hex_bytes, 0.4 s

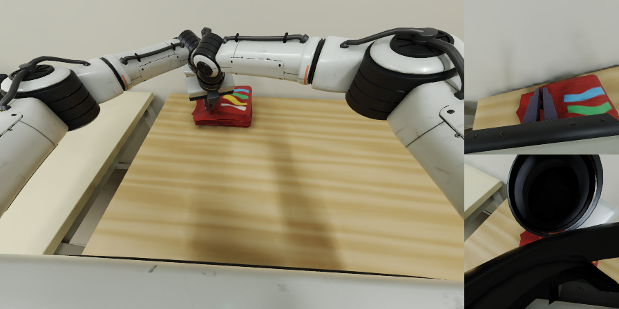R -83 356 494, -15 85 51, 96 0 30, 8. L -76 356 633, 11 76 64, 99 0 -17, 8. Base. Head 3 53. Camera 434, 0 80 61, 100 0 0

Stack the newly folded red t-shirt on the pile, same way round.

7FE7F580C7FC7EF804F647FA7F7802800800800F62800800800800800
